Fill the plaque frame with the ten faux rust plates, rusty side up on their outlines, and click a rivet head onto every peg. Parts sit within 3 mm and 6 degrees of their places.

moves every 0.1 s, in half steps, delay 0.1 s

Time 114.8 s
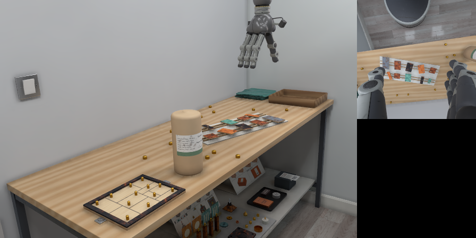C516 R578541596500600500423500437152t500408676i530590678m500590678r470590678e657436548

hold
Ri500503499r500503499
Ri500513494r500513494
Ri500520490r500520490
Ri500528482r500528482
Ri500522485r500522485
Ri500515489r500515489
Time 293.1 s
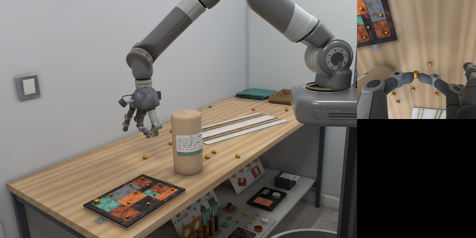C516 R464597541500600500443500582009t500482658i530615664m500515660r470616664e544471532

R530524378502534501500
R533530383500532500500
R531534390499530502500
R528540406500526500500
R524546424500520500500
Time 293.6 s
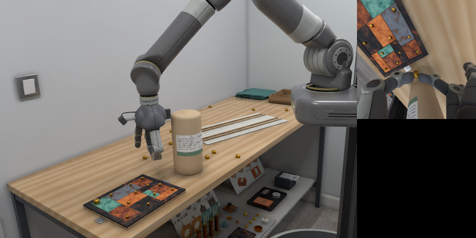C516 R472605508500600500472500596009t500482658i530615664m500515660r470616664e547472512

R515548448500514500500
R507542475
R502530492498502501500
hold
R500500500
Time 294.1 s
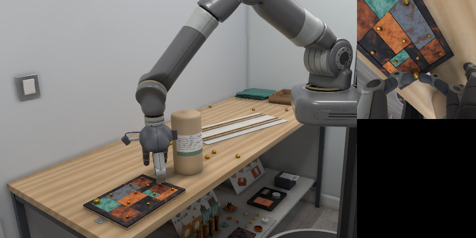C516 R476617496500600500483500599009t500482658i530615664m500515660r470616664e545478503

R500498500500500500500
hold
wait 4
R499500502
hold
hold
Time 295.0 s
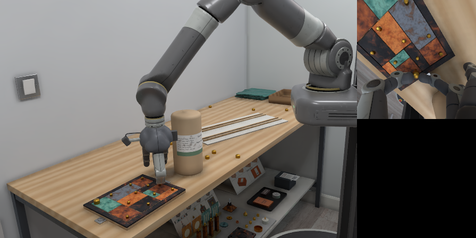C516 R476617496500600500483500599009t500482658i530615664m500515660r470616664e545478503

hold
R501502498t500503499i500500501m500496499r500500501
R501506498t500505497i500498502m500493497r500495504
R501510498t500506497i500495504m500491496r500492505
R500510500i500492505r500493505
R500510500i500492505r500492505
R500510500i500492505m500490495r500492505
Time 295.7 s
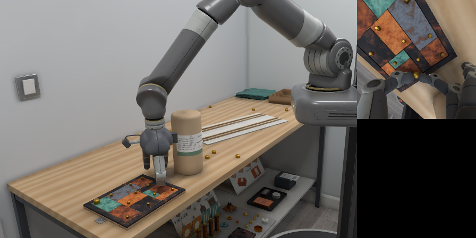C516 R476619495500600500483500599009t500482658i530611667m500514660r470609669e545479503

R500514500i500492505
R500518500i500492505r500494503
R500522500i500491504r500495502
R500524500
Ri500496502r500496502
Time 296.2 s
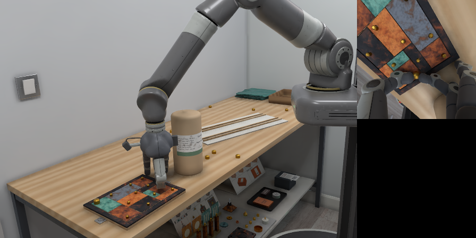C516 R476621495500600500483500599010t500482657i530599674m500515658r470600674e544481503

hold
hold
R500514500t500503499m500495499
R500506500t500500501i500500499m500499500r500501499
R500498500t500498500m500501500
R500492500t500497500m500503500
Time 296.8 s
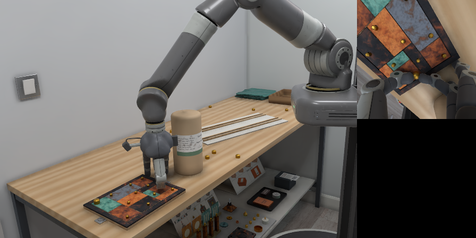C516 R476621495500600500483500599010t500482657i530595676m500515658r470596676e544481503

Rt500497500
R499494502r500501500
hold
Rt500498500i500512494m500502501r500513493
R500498500t500498501i500521489m500503502r500518489
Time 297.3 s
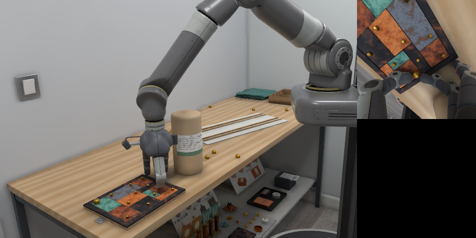C516 R475620495500600500483500599016t500479657i530596675m500518658r470598675e544480503

R500488500i500519489r500518489
R500474500i500515490r500515489
R502456501i500510492r500510492
R502436501i500508493r500506495
R503410503500498500500
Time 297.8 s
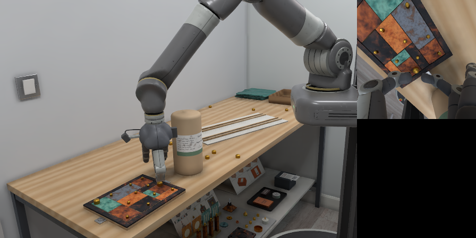C516 R475612495500600500483500599020t500477657i530621660m500520660r470619662e547476503

R504390507500496500500r500505496
R507378512501494498500
R510376517501490498500t500501500m500499500
R513378527501484498500
R520382539501476498500i500501500r500502498
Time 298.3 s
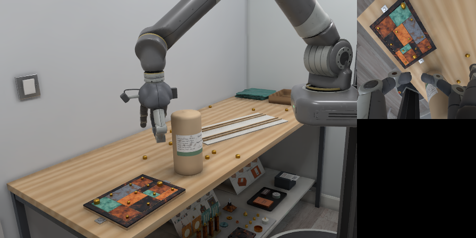C516 R478578499499600500475500597019t500477657i530624657m500520660r470623659e563458511

R531398559501466498500
R542418578501454498500
R552452596501444498500
R559482608501438498500
R560498612501438496500
